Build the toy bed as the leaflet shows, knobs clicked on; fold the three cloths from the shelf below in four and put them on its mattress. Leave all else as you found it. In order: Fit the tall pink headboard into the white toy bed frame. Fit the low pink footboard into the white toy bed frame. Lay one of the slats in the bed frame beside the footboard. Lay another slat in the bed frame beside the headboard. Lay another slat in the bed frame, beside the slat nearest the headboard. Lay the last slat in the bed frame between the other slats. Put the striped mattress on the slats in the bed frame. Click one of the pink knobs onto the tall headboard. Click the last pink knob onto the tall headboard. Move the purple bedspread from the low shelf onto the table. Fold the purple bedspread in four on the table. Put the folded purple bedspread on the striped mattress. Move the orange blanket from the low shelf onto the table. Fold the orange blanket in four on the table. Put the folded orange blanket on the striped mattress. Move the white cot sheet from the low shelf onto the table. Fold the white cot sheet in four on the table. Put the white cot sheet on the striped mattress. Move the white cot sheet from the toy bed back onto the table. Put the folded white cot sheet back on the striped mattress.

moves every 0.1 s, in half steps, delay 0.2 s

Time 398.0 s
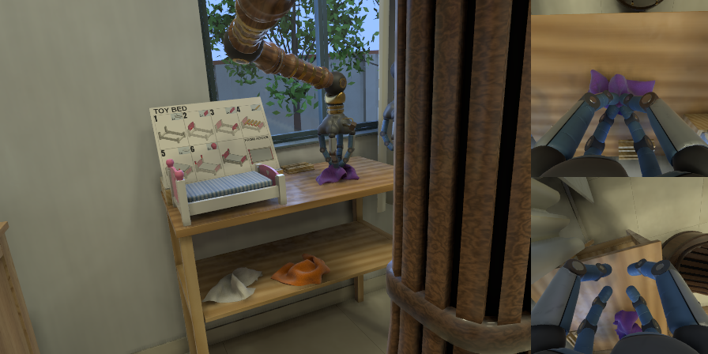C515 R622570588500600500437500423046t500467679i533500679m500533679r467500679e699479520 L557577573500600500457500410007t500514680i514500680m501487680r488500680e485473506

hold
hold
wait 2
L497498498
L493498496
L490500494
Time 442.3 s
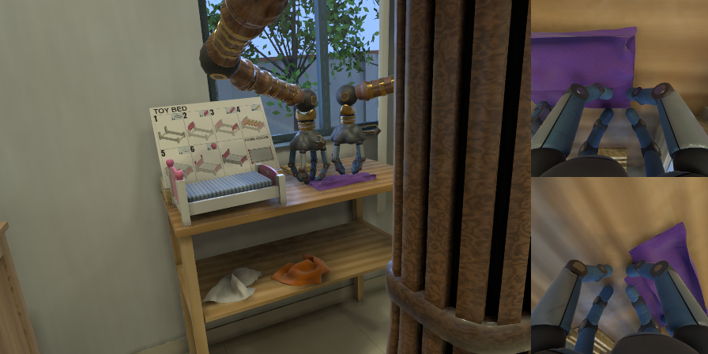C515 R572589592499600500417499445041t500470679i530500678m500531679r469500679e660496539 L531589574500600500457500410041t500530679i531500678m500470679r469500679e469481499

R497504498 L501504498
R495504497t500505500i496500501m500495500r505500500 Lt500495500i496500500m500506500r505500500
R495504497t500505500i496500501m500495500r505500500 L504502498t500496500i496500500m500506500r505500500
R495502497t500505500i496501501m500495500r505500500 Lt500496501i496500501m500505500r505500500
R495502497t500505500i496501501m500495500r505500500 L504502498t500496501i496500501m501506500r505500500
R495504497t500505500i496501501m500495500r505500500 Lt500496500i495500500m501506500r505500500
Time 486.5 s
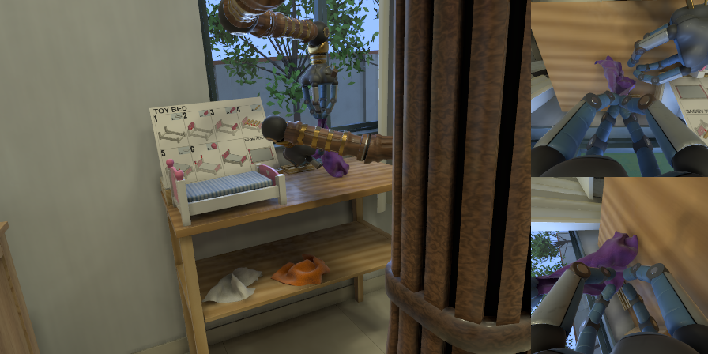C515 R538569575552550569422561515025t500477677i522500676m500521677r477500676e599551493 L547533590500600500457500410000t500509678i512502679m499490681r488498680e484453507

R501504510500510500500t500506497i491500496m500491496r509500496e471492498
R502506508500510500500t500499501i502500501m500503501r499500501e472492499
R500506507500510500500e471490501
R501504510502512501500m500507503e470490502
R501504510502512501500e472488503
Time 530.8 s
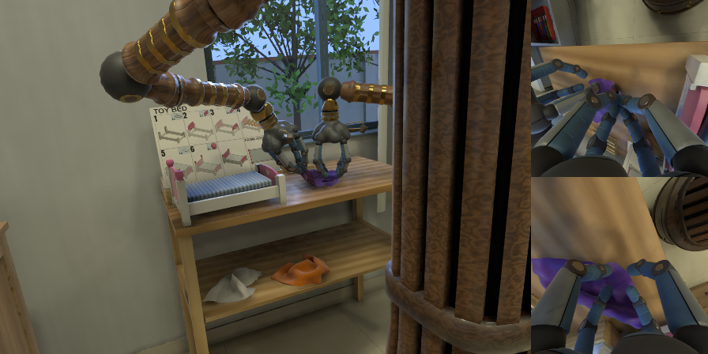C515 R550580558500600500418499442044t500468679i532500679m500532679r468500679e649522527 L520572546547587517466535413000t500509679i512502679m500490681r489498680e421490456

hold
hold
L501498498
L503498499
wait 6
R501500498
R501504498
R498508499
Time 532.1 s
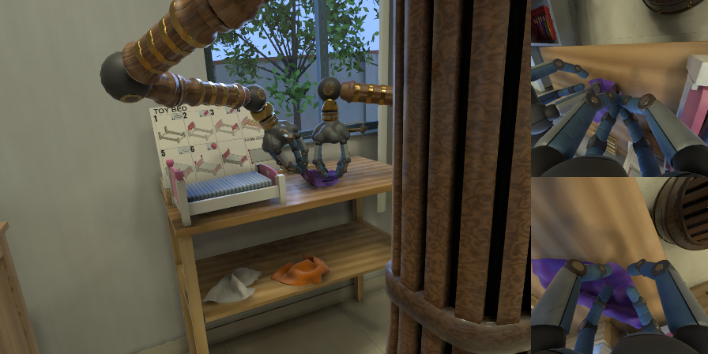C515 R550581558500600499418499443044t500468679i532500679m500532679r468500679e649522527 L520572546547587517466535413000t500509679i512502679m500490681r489498680e422490456

R496514500
R496518500
R498520499
R499520497502500501500
R501516498
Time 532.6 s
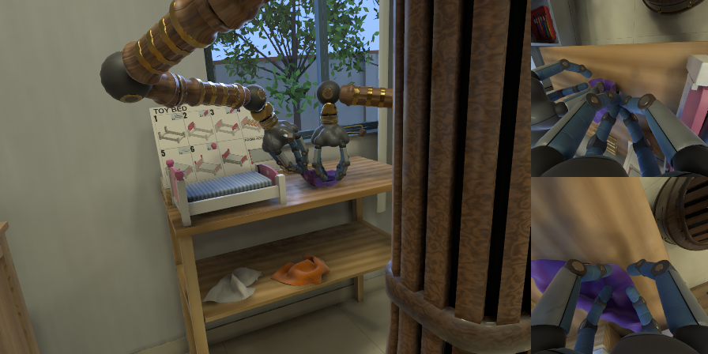C515 R549583558500600499418500443044t500468679i532500679m500532679r468500679e648523526 L520572546547587517466535413000t500509679i512502679m500490681r489498680e422490456

R501512498
hold
hold
hold
hold
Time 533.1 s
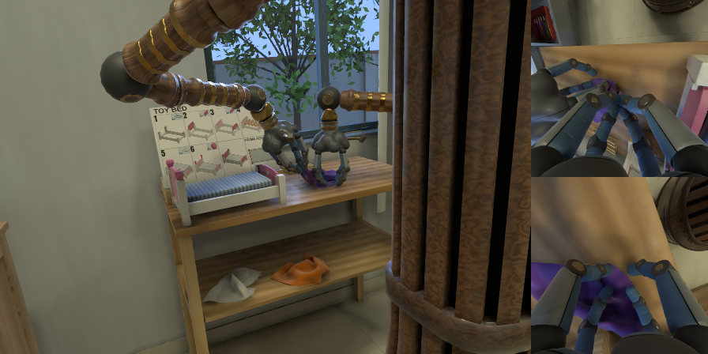C515 R549588558500600500418500443045t500468679i532500679m500532679r468500679e648525525 L520572546547587517466535413000t500509679i512502679m500490681r489498680e422490456

hold
R501500498
R501502498
R501502498
R501502498
R501502498
R499502497
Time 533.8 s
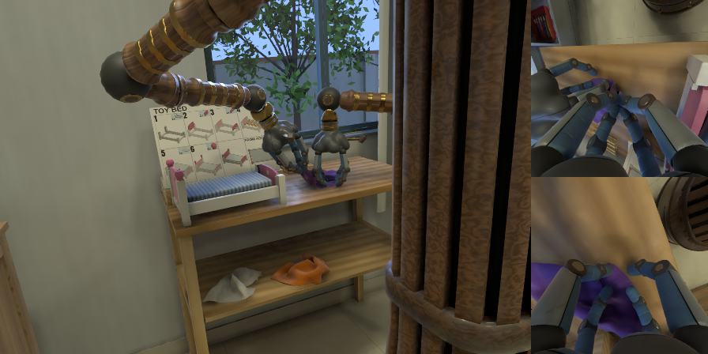C515 R549589558499600500418500443044t500468679i532500679m500532679r468500679e648525525 L520572546547587517466535413000t500509679i512502679m500490681r489498680e422490456

R499502497t500499500
R501504498
hold
Rt500499501
Rr499500500
hold
Rt500498501
R499504497t500504500i495500500m500496500r504500500
hold
Rt500504500i495500500m500496500r505500500
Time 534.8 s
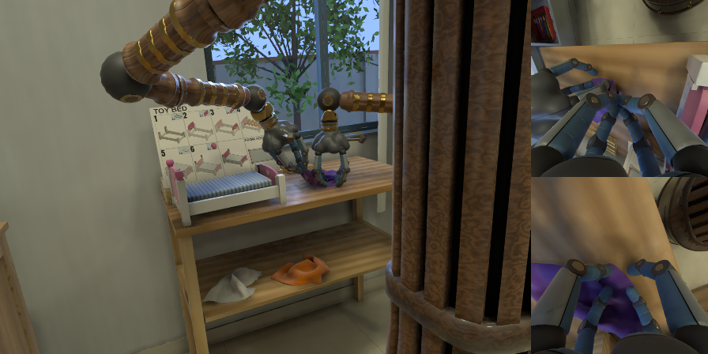C515 R549589558500600500418500443044t500469678i532500679m500532679r468500679e648525525 L520572546547587517466535413000t500510679i512502679m500490681r489498680e422490456

Rt500504501i495500500m500496500r505500500
Ri495500500m500496500r504500500
R501506498t500504500i495500500m500496500r505500500
R499506497t500504500i495500500m500496500r505500500
Rt500504500i495500500m500496500r505500500
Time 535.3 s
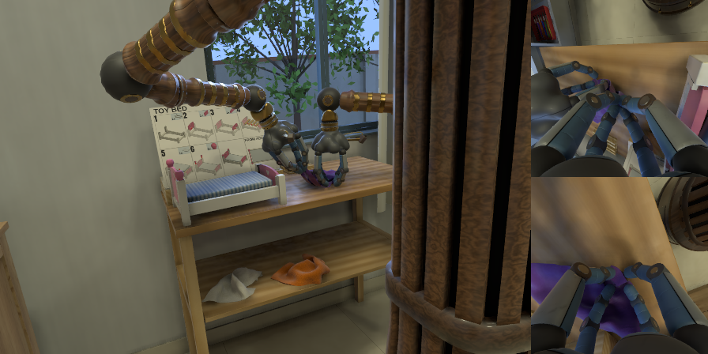C515 R549589558500600500418500443029t500476678i524500679m500526679r475500679e648525525 L520572546547587517466535413000t500510679i512502679m500490681r489498680e422490456

R499504497t500504501i495500500m500496500r504500500
Rt500503501i495500500m500496500r504500500
Rt500504501i495500500m500496501r504500501
R500506496t500504500i494500499m500495500r505500500
Rt500505500i494500500m500495500r506500500
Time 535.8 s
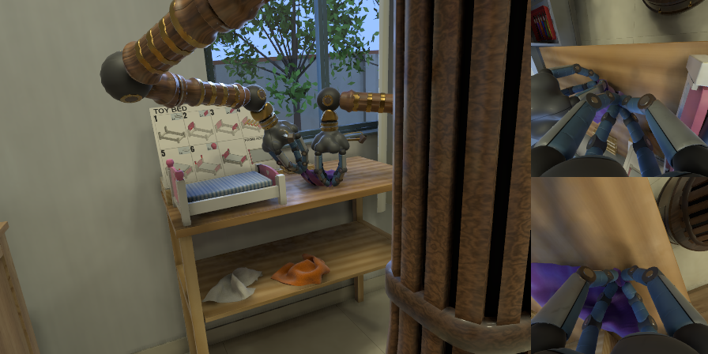C515 R549589558500600500418500443017t500484679i517500679m500520679r481500679e648525525 L520572546547587517466535413000t500510679i512502679m500490681r489498680e422490456

R502506497t500505500i494501499m500494499r501500499
Rt500505500i493501499m500494499
Rt500506499i492501499m500497499
R501506498t500501499i491501500
Rt500504498i494501497m501493497r505500498
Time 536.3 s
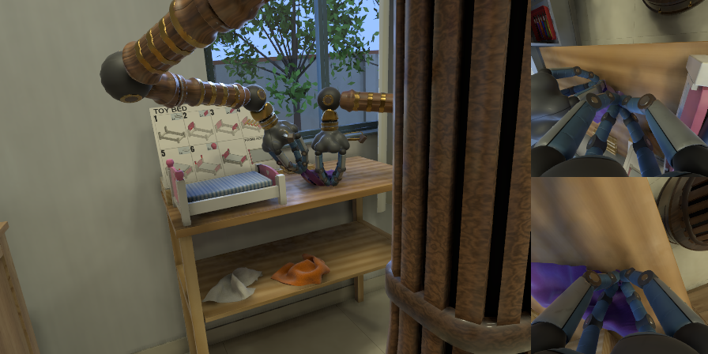C515 R549589558499600500418500443008t500489680i513499681m499517681r483500679e648525525 L520572546547587517466535413000t500510679i512502679m500490681r489498680e422490456

Rt500508496i490501493m501487494r509500496
R498506499t500511495i487501490m501484492r513500494
hold
Rt500509495
hold
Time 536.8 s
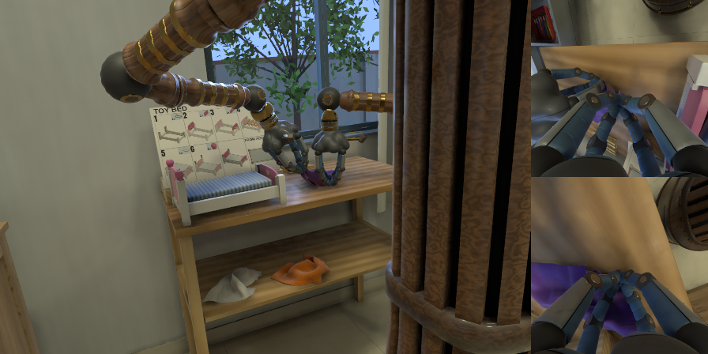C515 R549589558500600500418499443007t500490680i510500680m500517680r484501679e648525525 L520572546547587517466535413000t500510679i512502679m500490681r489498680e422490456

hold
R501506498
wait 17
R502504497
hold
R501506498
hold
hold
hold
hold
hold
Rt500511493i484499490m499482490r514499492
Rt500517489i475499484m499474484r523499486
Rt500521486i469499478m499468478r529499481
R502504497m499468478
Rt500521486
R501504498
hold
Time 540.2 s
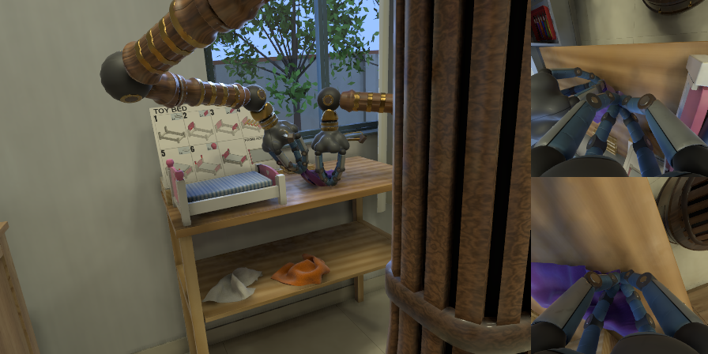C515 R549589558499600500418499443005t500491679i510501679m500516680r485501678e648525525 L520572546547587517466535413000t500510679i512502679m500490681r489498680e422490456

hold
R503496499 L501492498
R504486498 L499486497
R504476498 L499478497e497486505
R504464500 L499472497e495482504
R506454502 L499464497e497482505
R509448501 L503460499e498482506
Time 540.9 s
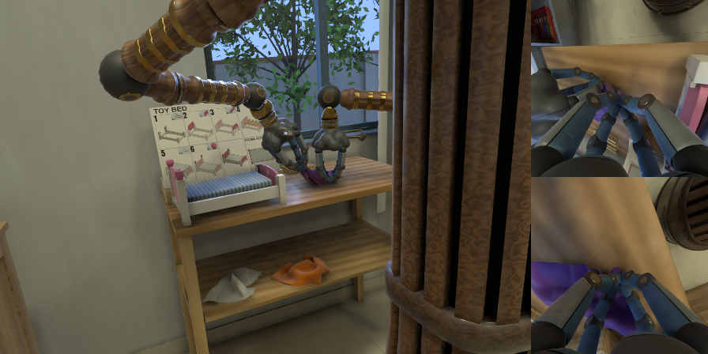C515 R549586558499600500418499443002t500492678i509502679m500513679r486502678e649524525 L520569546547587517466535413000t500510679i512502679m500490681r489498680e421488456

R513448501 L508460503499500502500e502476515
R517448506499500502500e518466521 L512462503497500505500
R522450510497500505500e530452527 L518462505497500508500
R527450510497500505500e533458519 L522462507497500508500
R528450508496500507500e534460514 L522464507497500508500
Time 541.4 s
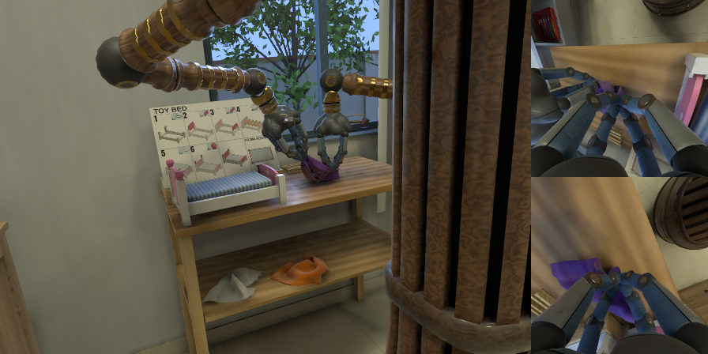C515 R552573559499600500418499443002t500492678i509502679m499513679r486501678e652518529 L521559547545588516466534412000t500510679i512502679m500490681r489498680e420481459

R528450508497500508500e538452515 L521462508497502508500
R530452509498500506500e534460510 L521462508497500508500
R529452511497500505500e527476503 L522462507498500506500
R527452510496500507500e522484500 L520464506498500506500
R527452510497500505500m500471480r524500483 L519464507497500508500
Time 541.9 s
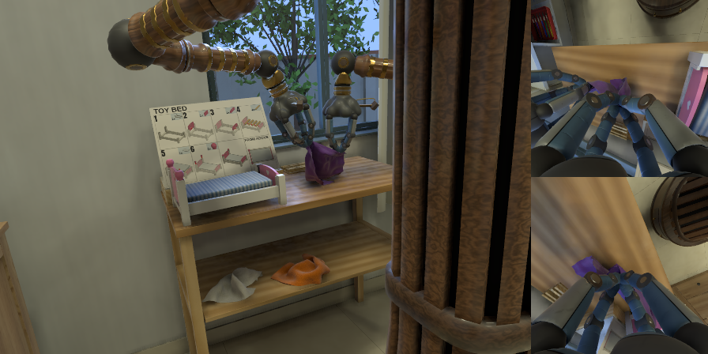C515 R559559562493600498418493443002t500492678i509502679m499513679r486501678e663506533 L526549549538591514463529412000t500510679i512502679m500490681r489498680e425471468

R527452510497500505500 L520464506496500507500
R528452508498500506500e528464504 L522464507497500508500
R528452508498500506500e535446508 L522464507497500508500
R530452509497500505500e531458503 L521464508497500508500
R530454509497500505500e524472499 L523466508497500508500
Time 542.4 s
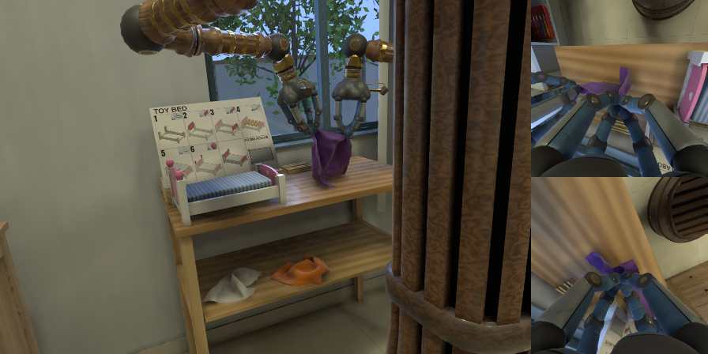C515 R566547565487599496419487443001t500492678i509502679m500512678r489500677e671500532 L531541551533594512462524411000t500510679i512502679m500490681r489498680e430463476

R530456512e520478499 L525466509497500508500
R530456512 L525468509497500508500
R531456511 L524468511497500508500
R533456512500500500500e525456502 L526468512497500508500
R534458510e528438504 L525470509497500508500
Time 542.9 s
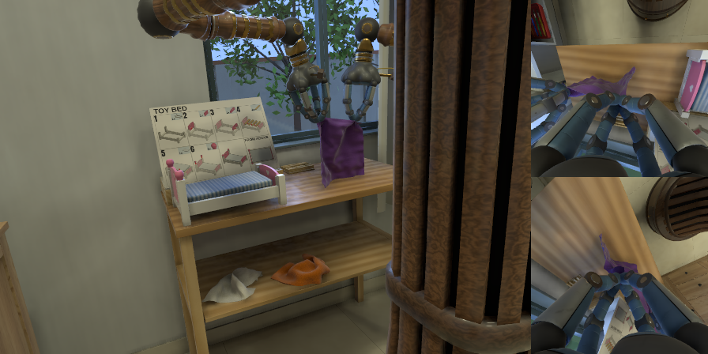C515 R575534569483598494419483443001t500492678i509502679m500512678r489500677e679492532 L539531555525597509460518410000t500510679i512502679m500490681r489498680e439454485

R530464509e523452501 L522474507497500508500
R523470508 L518478505498500506500
R517476506 L511484505498500506500
R512482503 L506488502
L503492499
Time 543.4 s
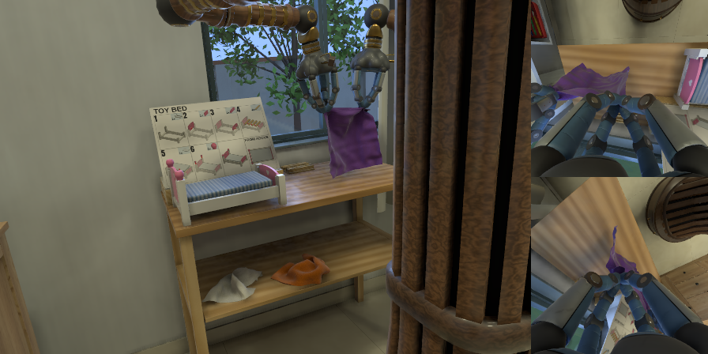C515 R583524572483598494419483443001t500492678i509502679m499513678r489500677e686481531 L545523558518598506459513410000t500510679i512502679m500490681r489498680e448447492

R502496497
hold
hold
hold
hold
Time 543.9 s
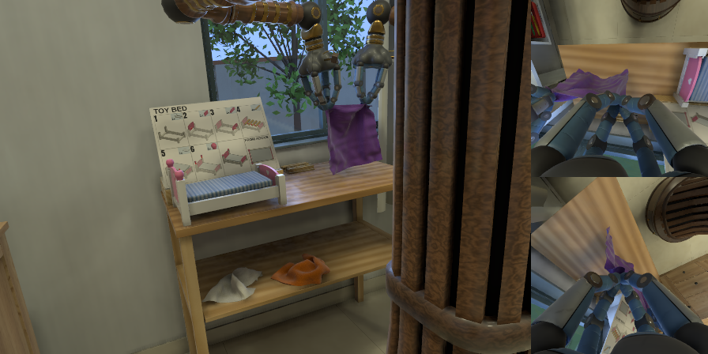C515 R585521573483598494419483444001t500492678i509502679m499513678r489500677e687479531 L547522558516598505459512410000t500509679i512502679m500490681r489498680e451446493

hold
hold
hold
hold
hold
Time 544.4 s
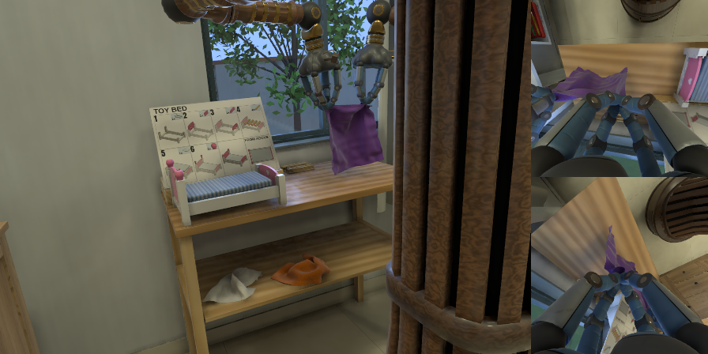C515 R585521573483598494419483444001t500492678i509502679m499513678r489500677e687479531 L547522558516598506459512410000t500509679i512502679m500490681r489498680e451446493

hold
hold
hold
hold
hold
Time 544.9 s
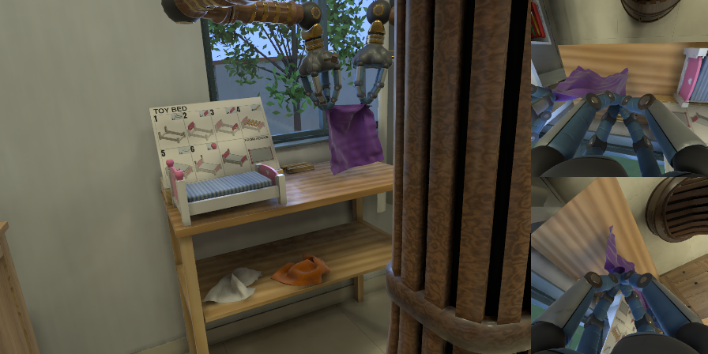C515 R585521573483598494419483444001t500492678i509502679m499513678r489500677e687479531 L547522558516598506459512410000t500509679i512502679m500490681r489498680e451446493

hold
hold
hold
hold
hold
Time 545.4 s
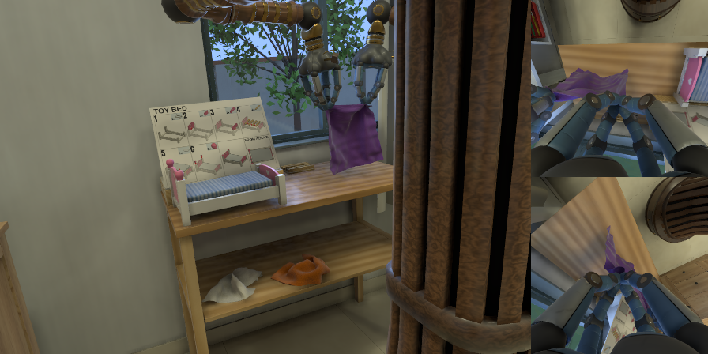C515 R585521573483598494419483444001t500492678i509502679m499513678r489500677e687479531 L547522558516598506459512410000t500509679i512502679m500490681r489498680e451446493

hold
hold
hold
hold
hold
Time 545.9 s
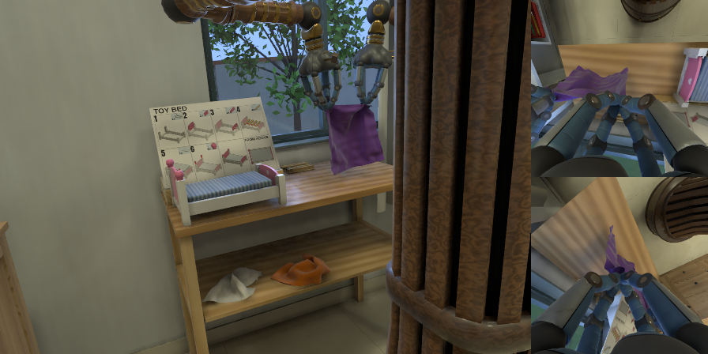C515 R585521573483598494419483444001t500492678i509502679m499513678r489500677e687479531 L547522558516598506459512410000t500509679i512502679m500490681r489498680e451446493

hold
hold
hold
R503502492 L498502492
R504504486 L500504486
R506504480 L502504478
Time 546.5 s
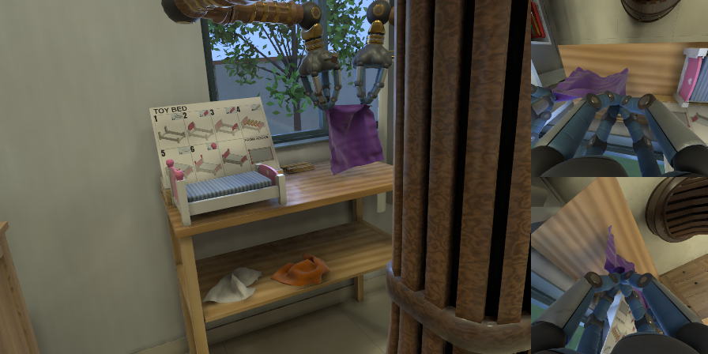C515 R585522573483598494419483444001t500492678i509502679m499513678r489500677e687479531 L547522558516598506459512410000t500509679i512502679m500490681r489498680e451446493

R507506474 L505506474e500500500
R511508469 L507508467e498500499
R514510464 L509510463e497502498
R513510461 L510512462
R510512462 L509512460
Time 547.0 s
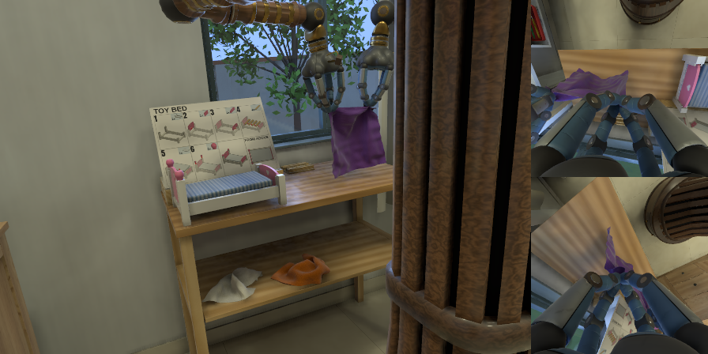C515 R587524566483598494419483444001t500492678i509502679m499513679r489500677e690482528 L549524552516598506459512410000t500509679i512502679m500490681r489498680e450446492

R508516469 L507514467
R506520475 L503518476
R503524488e505510492 L500524488
R500528500 L497530498500500500500
R496532510 L493534507
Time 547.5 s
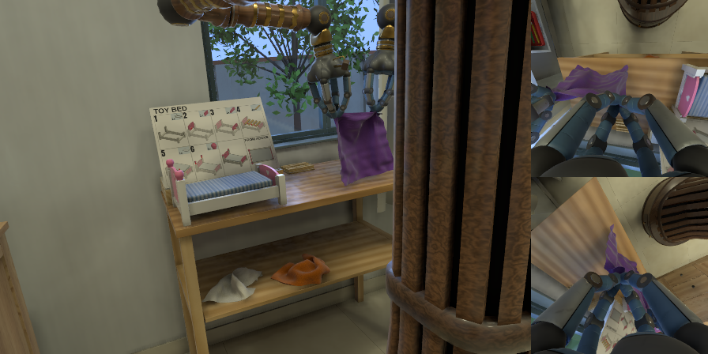C515 R590527559483598494419483444001t500492678i509502679m499513678r489500677e694486523 L551528545516599506459512410000t500509679i512502679m500490681r489498680e449448492

R491532513 L491534513
R491530518 L489530517e504520505
R492528521 L487528520e506512506
R489526524e491508506 L488526523e507516504
R490524527e481508511 L487524525
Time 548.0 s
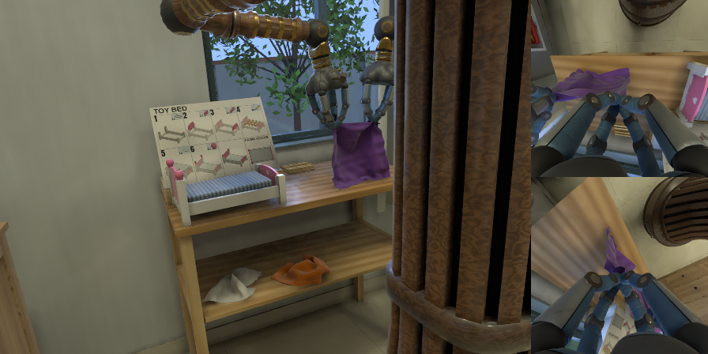C515 R588537563483598494419483443001t500492678i509502679m499513678r489500677e692489523 L550537549516599505459512410000t500509679i512502679m500490681r489498680e449453492

R489524529e480508513 L486524526
R487526527 L486524526
R489524529 L484524528
R488522526 L486524526
R488524526 L486524526
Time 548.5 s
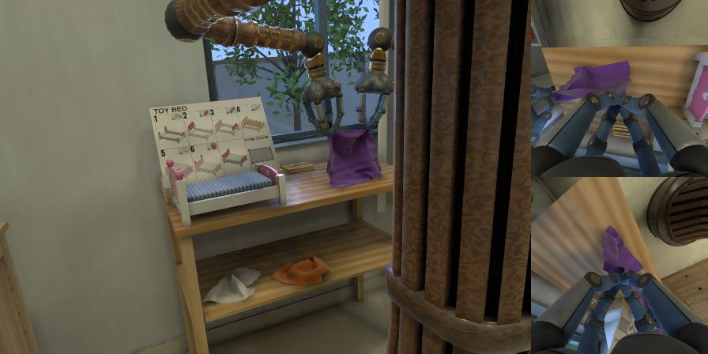C515 R586544571483598494419483444001t500492678i509502679m499513679r489500677e688491525 L547544557516599505458512410000t500509679i512502679m500490681r489498680e451457493

R490524527 L486524526
R489524529 L486524526e513516506
R489524529 L486524526e513516506
R490524527 L487524527e515516507
R488524526 L486524526
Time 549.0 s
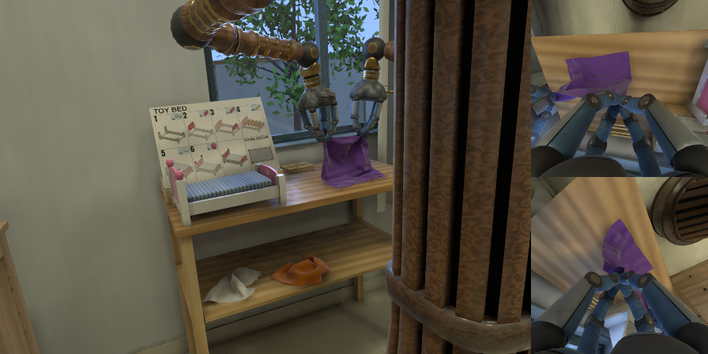C515 R583551579483598494419483443001t500492678i509502679m499513679r489500677e683493528 L544551565516599505458512410000t500509679i512502679m500490681r489498680e454462495

R487522527 L486522526
R489520529 L486522526
R488518530 L486520529
R488516530 L485516531
R487514532 L482514531
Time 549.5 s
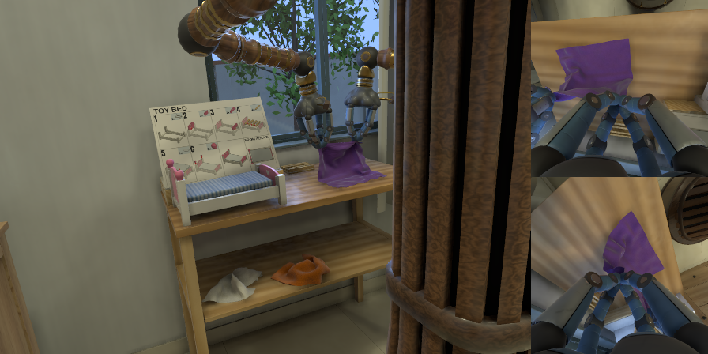C515 R580557587483598494419483444001t500492678i509502679m499513679r489500677e677495531 L541557573516599505458512410000t500509679i512502679m500490681r489498680e457466496

R487512532e471494519 L484512532e522510510
R486512534e468492520 L484512532e526508512
R487510535e467494519 L484510532
R486510534 L484512532
R487510532 L482512531
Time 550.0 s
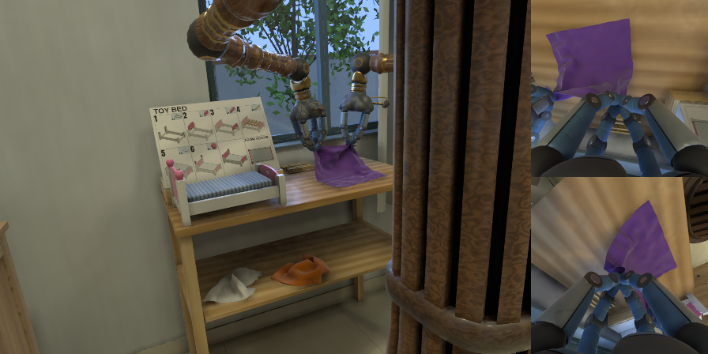C515 R576561597483598493419483444001t500492678i509502679m499513679r489500677e670494535 L538561583516599505459512410000t500509679i512502679m500490681r489498680e462469498

R489510529 L486510526
R490508522 L489506521
R492504516 L489504517
R495502511 L491504511
hold
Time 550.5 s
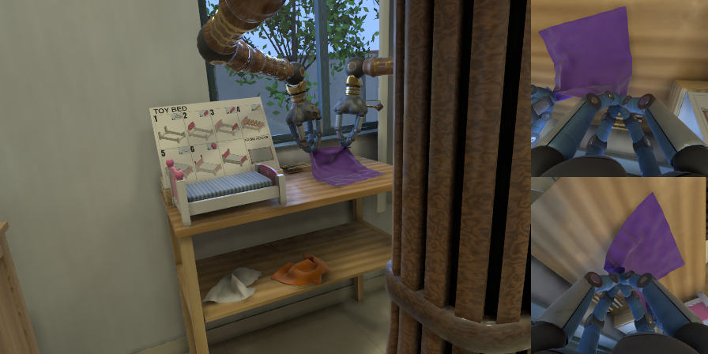C515 R573564605483598494419483444001t500492678i509502679m499513679r489500677e663493539 L535564591516598505458512410000t500509679i512502679m500490681r489498680e468472500

R498500499
hold
hold
L497498498
hold
hold
